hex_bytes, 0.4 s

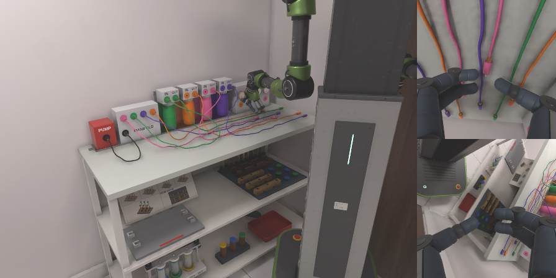R 675 441 1224, -64 77 7, -76 -64 12, 22, tips 0 -20 129, 12 19 131, -12 19 130. L 255 548 1607, 24 96 10, -51 4 86, 22, tips 0 20 130, 12 -19 130, -12 -19 131. Base. Camera 591, -1 40 92, 100 4 0

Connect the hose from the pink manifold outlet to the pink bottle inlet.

800800800800800800D3E80080080080080080080080080085A82790F7EF9D07B5D2B800800800800800800800800800800800800
